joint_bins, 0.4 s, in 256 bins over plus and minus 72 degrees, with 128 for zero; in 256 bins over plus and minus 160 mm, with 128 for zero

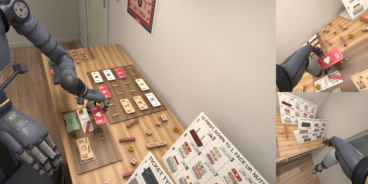R joints 72 44 -49 108 54 -97 47, 572 -214 407, 0 0 -100, 100 0 0, 96, tips 15 -12 123, 21 106 124, 4 106 125, -13 107 122, -28 104 102. L joints 20 27 -41 114 -7 -109 83, 475 215 126, 2 2 -100, -67 -74 -3, 47, tips 15 -14 124, 24 -76 125, 7 -76 125, -10 -42 56, -22 -42 51. Torso joints 792. Base. Camera 880 -425 882, -24 73 -64, 92 39 10

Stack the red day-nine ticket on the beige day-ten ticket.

128 128 128 128 128 128 128 255 128 128 128 128 128 128 128 128 128 128 128 128 128 128 128 137 106 114 115 117 118 134 88 128 128 128 128 128 128 128 128 128 128 128 128 128 128 128 128 128 128 128
